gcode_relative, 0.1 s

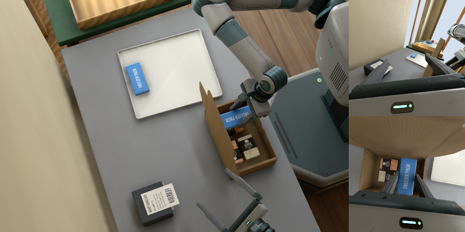R 494 32 124, 37 -2 -93, -3 -100 1, 57. L 676 263 229, 39 -91 -14, -84 -41 36, 128. Base. Camera 856 575 1850, -8 -34 -94, -94 34 -4

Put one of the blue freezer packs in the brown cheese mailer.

T1 G91 G1 X3.3 Y19.3 Z0.0 A-0.1 B-0.1 C0.4 S44.4
